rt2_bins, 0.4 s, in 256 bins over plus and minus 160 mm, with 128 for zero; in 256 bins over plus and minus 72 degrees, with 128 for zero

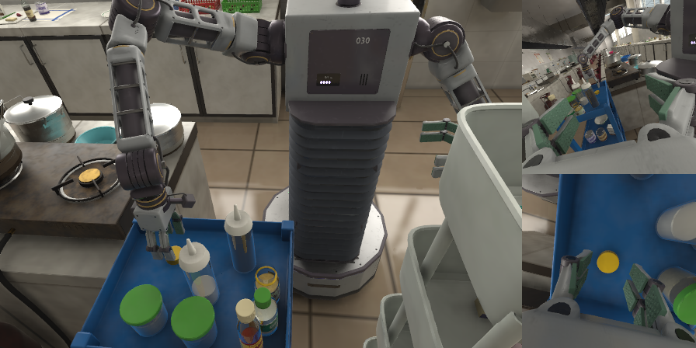R 581 -429 866, 1 -1 -100, 100 -1 1, 64. L 438 148 1050, -5 -99 -10, -100 6 -3, 112. Camera 1020 -126 1500, -73 -11 -67, -10 99 -6

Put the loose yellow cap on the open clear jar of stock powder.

0 127 129 95 128 128 128 114 128 128 128 128 128 128 0
